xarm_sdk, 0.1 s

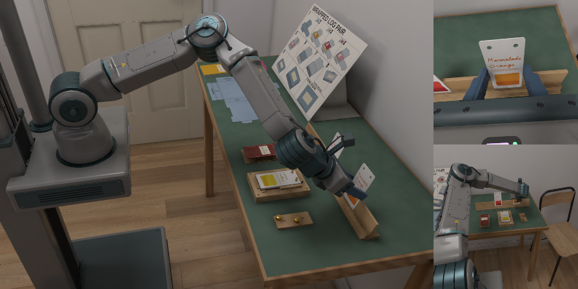R 718 -303 75, 78 -1 -63, -2 -100 0, 53. Base. Camera 252 -886 715, 16 78 -61, 98 -20 0
arm.set_servo_cartesian([718.0, -302.9, 75.2, 180.0, -50.9, -1.0])
arm.set_gripper_position(412)
base.move(0.0, 0.0, 0.0)

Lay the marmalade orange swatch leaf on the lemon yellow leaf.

arm.set_servo_cartesian([710.5, -301.8, 89.5, 179.9, -45.7, -0.9])
arm.set_gripper_position(374)
